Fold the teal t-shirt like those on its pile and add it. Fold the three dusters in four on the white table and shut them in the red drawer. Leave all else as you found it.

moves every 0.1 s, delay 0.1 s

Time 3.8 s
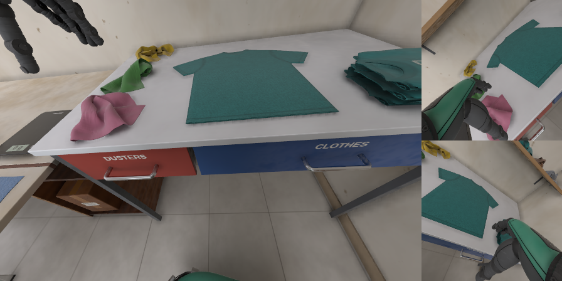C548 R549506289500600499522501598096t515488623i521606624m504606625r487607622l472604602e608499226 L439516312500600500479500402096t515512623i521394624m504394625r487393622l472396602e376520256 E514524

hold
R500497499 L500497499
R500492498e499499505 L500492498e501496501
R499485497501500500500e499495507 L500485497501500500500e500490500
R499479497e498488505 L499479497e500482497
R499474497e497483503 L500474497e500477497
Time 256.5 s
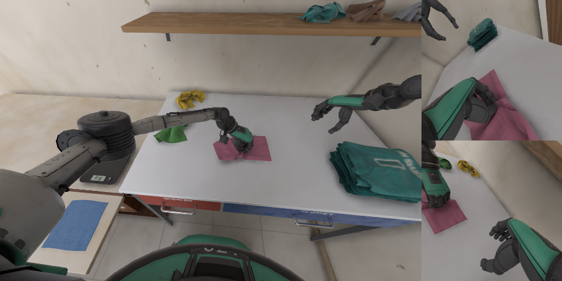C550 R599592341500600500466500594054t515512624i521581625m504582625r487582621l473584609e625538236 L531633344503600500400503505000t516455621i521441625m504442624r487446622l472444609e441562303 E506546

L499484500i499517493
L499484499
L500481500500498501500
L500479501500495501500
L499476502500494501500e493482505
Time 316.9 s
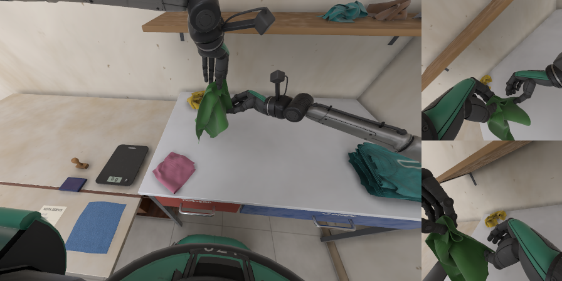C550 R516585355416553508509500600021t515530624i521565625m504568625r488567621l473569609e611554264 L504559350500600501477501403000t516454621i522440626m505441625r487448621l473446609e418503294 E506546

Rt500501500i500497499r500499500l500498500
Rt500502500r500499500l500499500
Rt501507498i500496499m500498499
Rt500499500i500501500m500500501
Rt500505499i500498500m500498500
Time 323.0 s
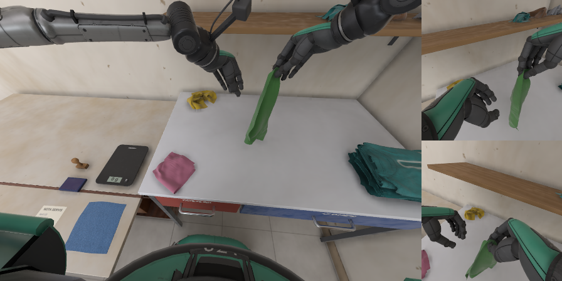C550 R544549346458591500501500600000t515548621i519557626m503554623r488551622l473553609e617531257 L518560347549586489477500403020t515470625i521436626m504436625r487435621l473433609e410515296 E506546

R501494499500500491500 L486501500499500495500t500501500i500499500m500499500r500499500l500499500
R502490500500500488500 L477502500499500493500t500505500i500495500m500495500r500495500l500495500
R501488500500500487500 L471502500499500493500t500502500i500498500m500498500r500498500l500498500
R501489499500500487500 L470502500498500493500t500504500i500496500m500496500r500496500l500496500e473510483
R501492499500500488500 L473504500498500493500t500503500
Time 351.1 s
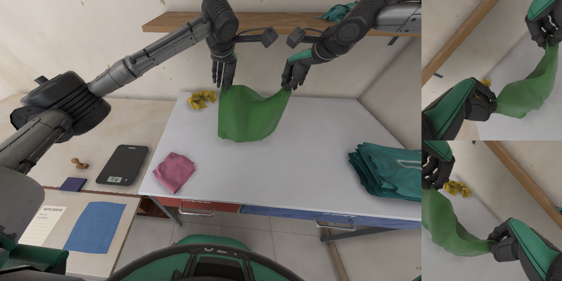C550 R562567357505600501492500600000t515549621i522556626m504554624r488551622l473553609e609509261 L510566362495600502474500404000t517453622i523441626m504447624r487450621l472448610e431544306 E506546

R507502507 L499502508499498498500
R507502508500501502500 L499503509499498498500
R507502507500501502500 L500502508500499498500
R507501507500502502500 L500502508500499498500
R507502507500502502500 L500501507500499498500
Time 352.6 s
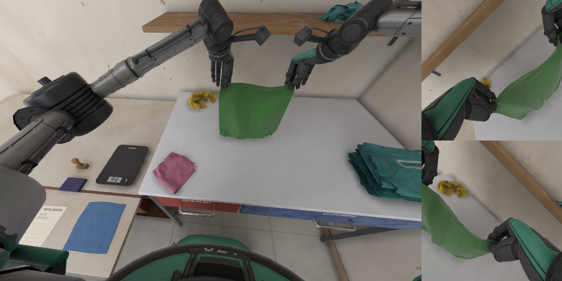C550 R568569362500600500495500600000t515549621i522556626m504554624r488551622l473553609e609512262 L510568368500600501477501403000t517453622i523441626m504447624r487450621l472448610e432545306 E506546

hold
hold
hold
hold
hold
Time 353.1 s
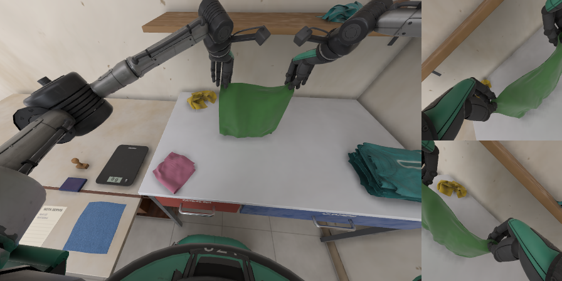C550 R568569362500600500495500600000t515549621i522556626m504554624r488551622l473553609e609512262 L510568368500600501477501403000t517453622i523441626m504447624r487450621l472448610e432545306 E506546

hold
hold
hold
hold
hold
R500504494 L499504494
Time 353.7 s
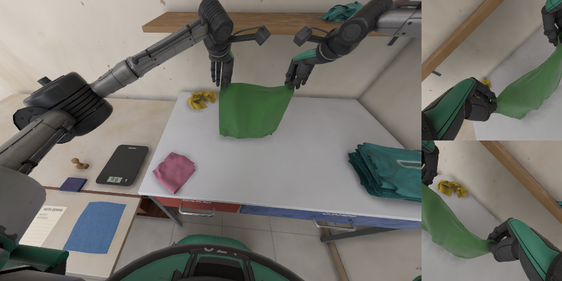C550 R568569362500600500495500600000t515549621i522556626m504554624r488551622l473553609e609512262 L510568368500600501477501403000t517453622i523441626m504447624r487450621l472448610e432545306 E506546

R500510488 L498510487
R499515480 L497515480
R498517476e514512485 L497517476
R497520472e515515484 L497520472499500500500
R497523469 L497522470
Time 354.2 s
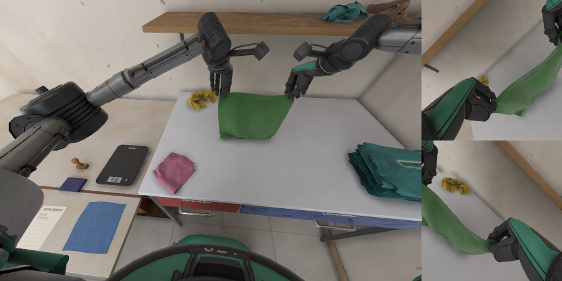C550 R567575354500600501495499600000t515549621i522556626m504554624r488551622l473553609e613514258 L509574360500600501477501403000t517453622i523441626m504447624r487450621l472448610e428548305 E506546

R497526467 L497526467
R497530465e515520479 L497530465
R497533464e514522479 L496532464
R496534463 L497533463
R496535463 L497535462e488515490
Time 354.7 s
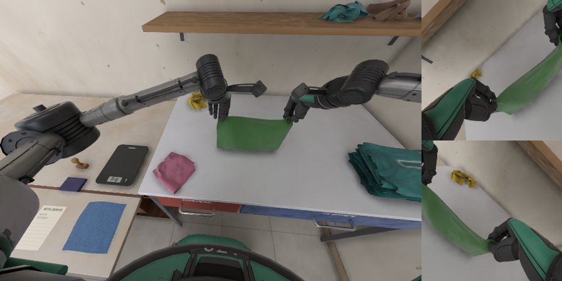C550 R566589337500600501495499600000t515549621i522556626m504554624r488551622l473553609e620523248 L507588343500600500477500403000t517453622i523441626m504447624r487450621l472448610e420556301 E506546

R496537463e509523479 L497537463e489515490
R497537463 L496537464e490517489
R497537464 L497536465e492518489
R497534467e505518482 L497533467e494516490
R497532470 L497532470e495515490
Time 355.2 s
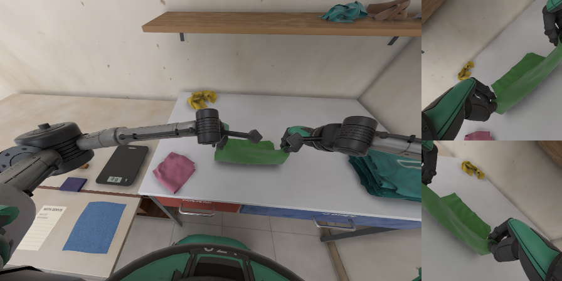C550 R564607319500600501495499600000t515549621i522556626m504554624r488551622l473553609e625534238 L506607325500600500477500403000t517453622i523441626m504447624r487450621l472448610e415565296 E506546

R497529472499500500500 L497529472e497514491
R497525475 L498525474
R498523478 L498522478
R499519481 L498519482
R499514486 L499514487
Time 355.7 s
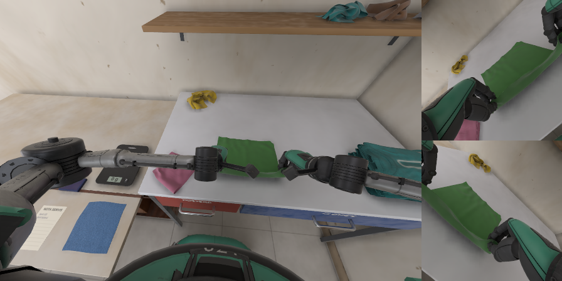C550 R563620306500600500495500600000t515549621i522556626m504554624r488551622l473553609e626539232 L504620312500600500477500403000t517453622i523441626m504447624r487450621l472448610e413572291 E506546

R499510490 L499510490
R499505495 L500505494
hold
hold
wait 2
R501487507 L501487508500499500500
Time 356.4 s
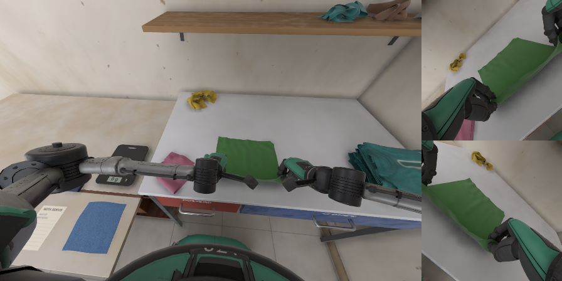C550 R563624303500600500495500600000t515549621i522556626m504554624r488551622l473553609e626540230 L504623308500600500477500403000t517453622i523441626m504447624r487450621l472448610e413574289 E506546

R501474515500501500500 L502475516
R502468525 L503469527500499500500e504484512
R503472532500501500500 L503473534500499500500e504483512
R504480540 L504480541e506486510
R504489544500501500500e494495531 L504488545500499500500e507490508
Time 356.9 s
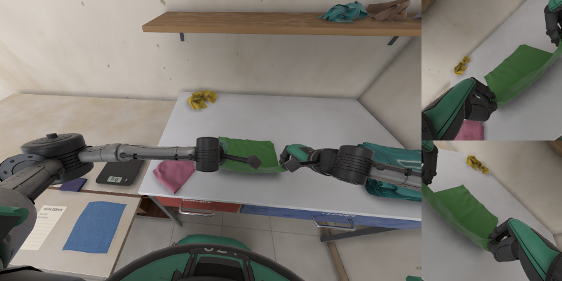C550 R563613311500600500497500600000t515549621i522556626m504554624r488551622l473553609e626538233 L505613318500600500478500402000t517453622i523441626m504447624r487450621l472448610e414569293 E506546

R504499546501501500500e491498534 L504499547e509494507
R504508545 L504508547501498500500e510497506
R504517543501501500500 L505518544
R504525540500502500500 L504525541
R504530534 L504530535500499499500
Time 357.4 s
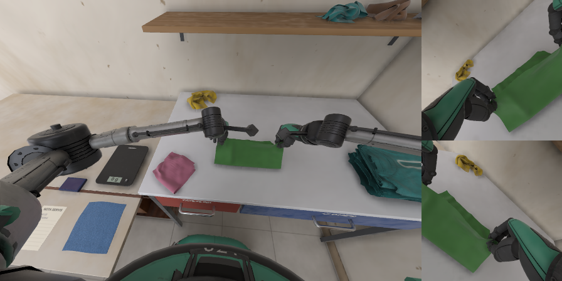C550 R565614334500600500498500600000t515549621i522556626m504554624r488551622l473553609e621536250 L507614340500600500480500402000t517453622i523441626m504447624r487450621l472448610e419567297 E506546

R503531529 L503532530
R502529521501501500500 L502530522501499499500
R502525515 L501526516501499500500
R502516507 L501516508
hold
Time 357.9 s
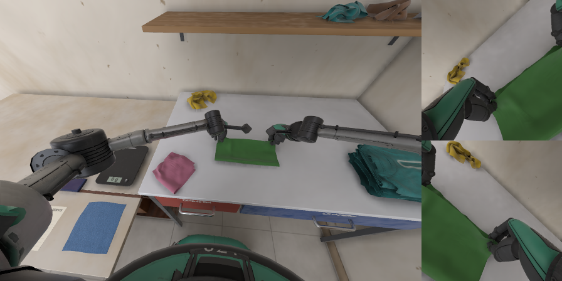C550 R566628347500600500500500600000t515549621i522556626m504554624r488551622l473553609e614542262 L509628354500600500482500402000t517453622i523441626m504447624r487450621l472448610e426571296 E506546

hold
hold
hold
hold
R500500500501500500500i498483493 L500500501501500500500
R500500501t502512494i498487495m500497499r500502500l500502500 L500500501502500500500t500486493i497516494m500503499r500498501l500498500
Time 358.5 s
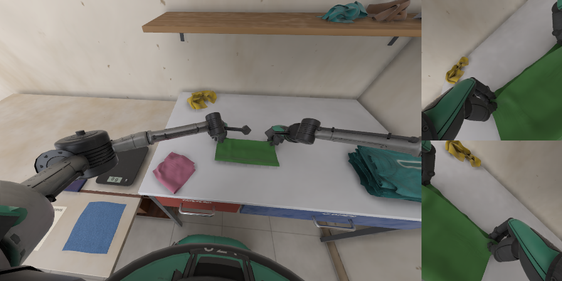C550 R567630348500600500500500600000t515549621i522556626m504554624r488551622l473553609e614543263 L509630355500600500482500402000t517453622i523441626m504447624r487450621l472448610e427572296 E506546

R500500501502500500500t501496501i499498498m500503501r500507500l500505500 L500500501502500499500t499502499i498505497m500496500r500492501l500494500
R500501502502500500500t500488503i499501499r500507500l500507500 L500500502502500499500t498510502i499502499m500496501r500492500l500494500
R500501503502499500500t500480504i499508500m500510502r500511500l500510500 L500500503502501500500t498517503i500496499m500489501r500490500l500492500e499497502
R500500505502499500500t501484504i499503500m500505501r500504500l500505500e498499503 L500500504502501500500t499514503i500498500m500495501r500496500
R500500505502499500500t500488501i500507500m500507500r500507500l500507500e498498503 L500500505502500500500t500511501i500493500m500492500r500492500l501493500
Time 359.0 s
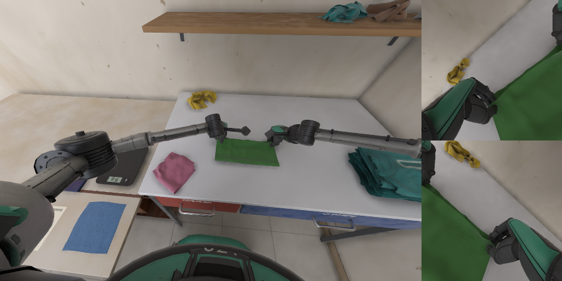C550 R567631349500600503500497600004t515539623i521558625m504559625r488559621l473560609e614543263 L509630356501600503481503402005t515462623i521442625m504442625r487442622l472441609e426572296 E506546

R501500505502500500500t500498500i500502500m500501500r500502500l500503500 L500500505502500499500t500502500i500498500m500499500r500497500
R501501505502500500500t500495499i500507500m500506500r500507500l500508500 L501501505t500505500i500493500m500494500r500492500l500492500
R501500506503500500500t500499500i500502500m500502500r500502500l500503500 L501500506503501499500t500501500i500498500m500498500r500498500l500497500
R500500507506499500500t500493500i500507500m500507500r500507500l500507500 L502500507505502499500t500507500i500493500m500493500r500493500l500493500
R500501509508498500500t500498500i500502500m500502500r500502500l500502500 L501501508508502499500t500502500i500498500m500498500r500499500l500498500
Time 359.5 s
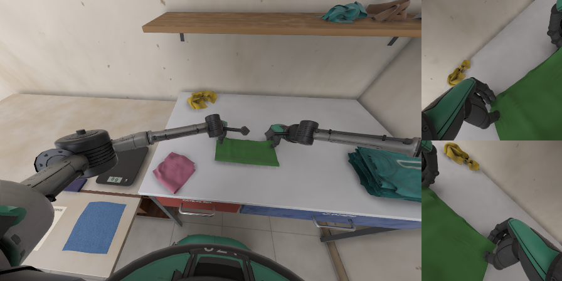C550 R567631352500600507499493600024t515527624i521567625m504567625r487567621l473569609e613544264 L509630359502600507481507402024t515472624i521434625m504434625r487433622l472431610e427571297 E506546

R500501511510497500500t500493500i500507500m500507500r500507500l500507500 L501501511510502498500t500507500i500493500m500494500r500493500l500493500
R501500513510497500500 L501501513510502498500t500505500m500495500
R502501517 L501501517t500505500
R503500521 L502500520
R503499523501500500500 L501499522501500499500
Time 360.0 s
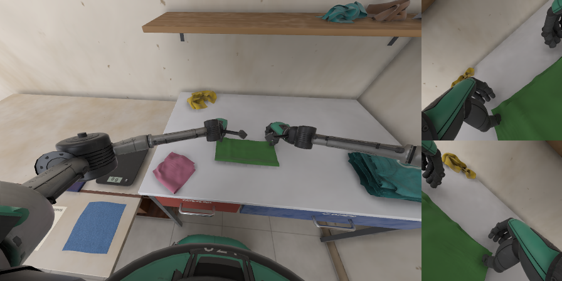C550 R568632358499598520495480598039t515520624i521574625m504574625r487574622l473577609e613548264 L510631366505598520478520405038t515480624i521426625m504426625r487426622l472424610e427573296 E506546

R503498520 L501498521t500502500i500498500m500498500r500498500l500498500
R503493515 L502492517t500503500i500497500m500497500r500497500l500497500
R503485511e497488506 L504483513500500500500t500502500i500498500m500498500r500498500
R504477507 L505476509t500504500i500496500m500496500r500496500l500496500
R504473504 L506474506500501500500t501502500i500498500m500498500r500498500l500498500e502486508
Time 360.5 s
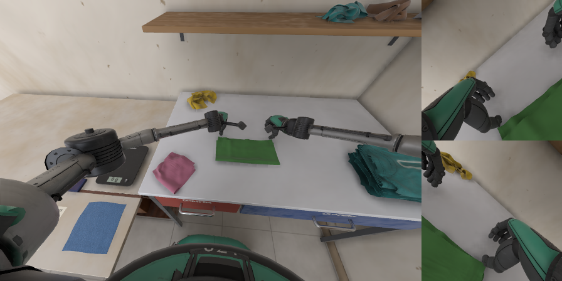C550 R569629367499598521495479598039t515520624i521574625m504574625r487575622l473577609e609546268 L511628375505598520478521405044t514483624i521424625m504423625r487423622l472421610e431571298 E506546

R505475501498498500500 L507479502499507501500t501505500i500495500m500495500r500495500l500495500
R506477499497496500500 L507485500498513502500t500502500i500498500m500498500r500498500l500498500
R508478496496495499500 L507488497497516502500t500506500i500495500m500495500r500495500l500495500
R509480493496495499500 L507489495497517502500t500502500i500498500m500498500r500498500l500499500
R510480491496495499500 L508489493498517503500t500506500i500494500m500495500r500494500l500495499
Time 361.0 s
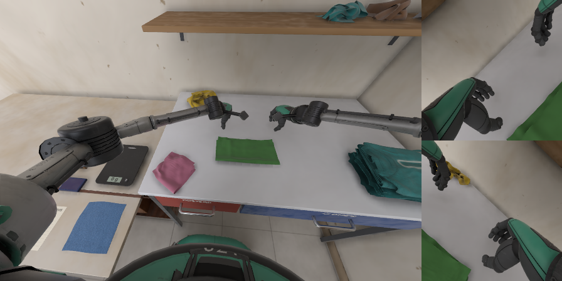C550 R572617368499598518491482598039t515520624i521574625m504574625r487575622l473577609e611537267 L514619376506598517464518408054t515487624i521419625m504419625r487418622l472416610e431564301 E506546

R513480489496495499500 L510491492498517503500t500502500i500498500m500498500r500498500l500498499
R515481486496495499500e511492483 L511491490497517502500t500506500i500494500m500494500r500494500l500495499
R516482483496494500500e513497479 L511492487496517502500t500502500i500498500m500498500r500498500l500498500
R518482481496494500500 L511492485497517502500t500506500i500494500m501494500r501494500l500495499
R519481479497494499500 L512493483497517503500t500503500i500498500m501498500r501498500l500498499
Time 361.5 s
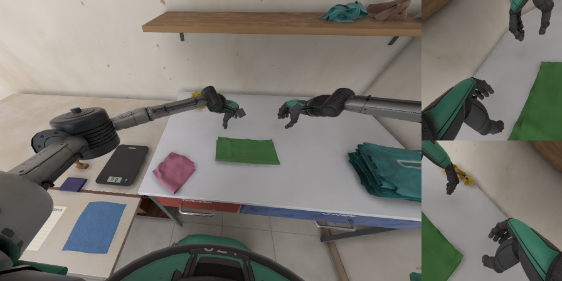C550 R578608361499599511482489598039t515520624i521574625m504574625r487575622l473577609e616532260 L519614371505599510438512422067t515494625i521412625m503412625r487412622l472410609e431560302 E506546

R520484475496495499500 L513495480497517503500t500506500i500494500m500494500r500494500l500495498
R521484473496495499500 L514495478497517502500t500503500i500498500m500497500r500497500l500498499
R523484470496495499500 L515496475497517502500t500506500i499494500m500494500r500494500l500496499
R524484468496494499500 L515497472497516502500t500503500i499497500m500497500r500497500
R526486465496494499500 L516497469497517503500t500506500i500494500m500495500r500495500l500496498e505496503
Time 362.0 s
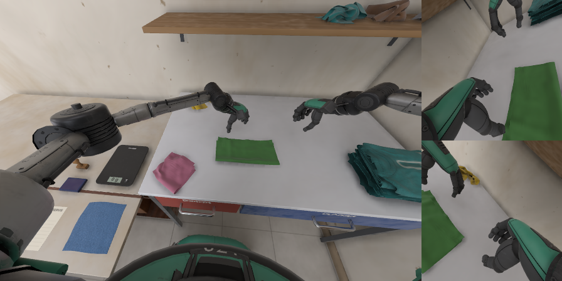C550 R589600349499600505473495596039t515520624i521574625m504574625r487575622l473577609e622531245 L526612361503600504418505443079t515500625i521406626m504406625r488405622l472405607e432558303 E506546

R525488465496495499500 L515498469497516503500i500497500m500496500
R517492476497497500500 L510499480498510502500m500497500l500496498
L504499492499504500500
R500500499
hold
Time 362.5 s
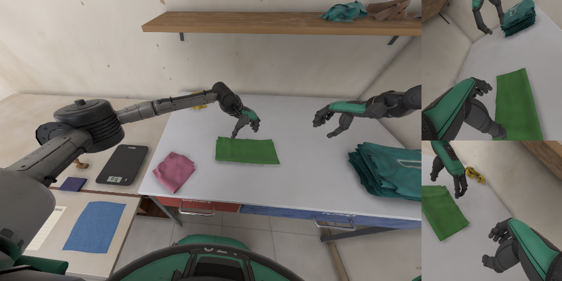C550 R598594336500600501466499594039t515520624i521574625m504574625r487575622l473577609e625534232 L532611350500600501408500462090t515506625i521401626m504401625r488401622l473403606e434557304 E506546

hold
hold
L500499499
R501499500 L500499499
R501499500 L500499500
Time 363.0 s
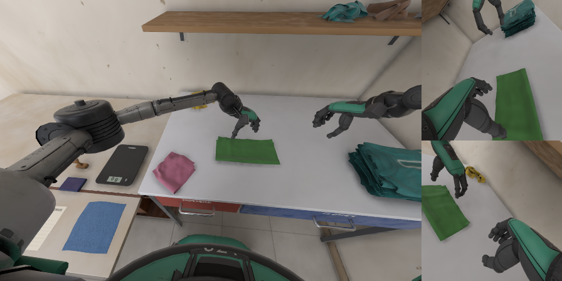C550 R598594336500600500466500594039t515520624i521574625m504574625r487575622l473577609e626534232 L532611350500600500408501462091t515506625i521401626m504401625r488401622l473402606e434557304 E506546

hold
hold
hold
L503506496500506500500
L506513493500513500500
